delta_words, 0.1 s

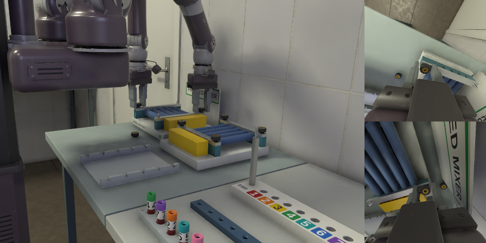R 74 255 1156, 0 100 0, 91 0 41, 33. L -156 254 1210, 1 100 0, 71 0 71, 33. Base. Camera 339, 1 25 97, 100 -3 0

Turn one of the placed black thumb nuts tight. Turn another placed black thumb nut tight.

R right 1 away 1 ccw 29 L down 1 ccw 29 B500500500
